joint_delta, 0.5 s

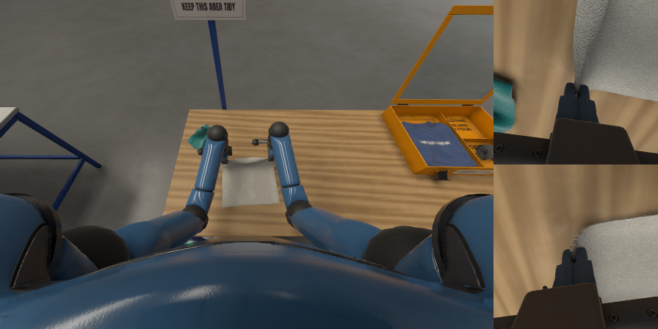R joints -11 19 93 -1 -108 97, 547 -124 72, 7 0 -100, -99 -8 -7, 4. L joints -13 16 96 -1 -109 -73, 529 115 72, 7 1 -100, -99 -7 -7, 4. Torso joints 679. Base. Head 0 60. Camera 98 0 788, 50 0 -87, 0 -100 0

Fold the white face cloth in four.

R490413672491495506496 L467419661464496517496 B500500500 E500499
